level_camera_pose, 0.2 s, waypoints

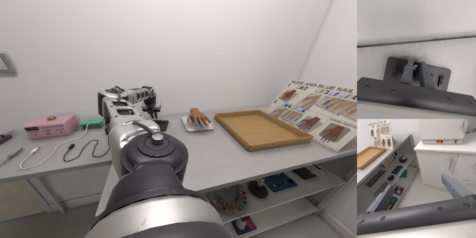R 394 153 -315, 64 42 64, 71 0 -71, 110. L -166 357 737, 3 91 41, 100 0 -8, 16. Base. Head 78 27. Camera 395, 0 45 89, 100 0 0
R599538171564542564571500429110 L459589434503591541600500492016 B500500500 E500500

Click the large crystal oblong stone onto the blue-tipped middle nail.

L459592435503591541600500492016
